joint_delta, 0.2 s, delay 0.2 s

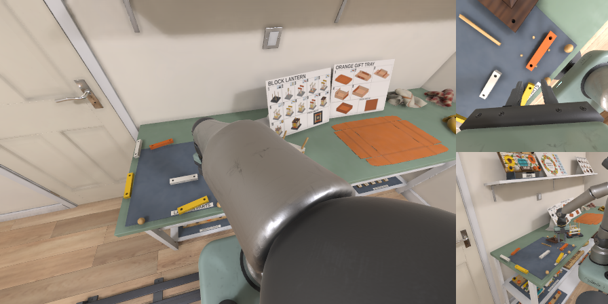R joints 34 -17 50 136 16 57 55, 300 119 110, 1 0 -100, -75 -67 0, 37. Torso joints 380. Base. Camera 8 133 589, 64 -15 -75, -22 -98 0

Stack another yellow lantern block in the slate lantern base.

R493518666494522462928500 T499
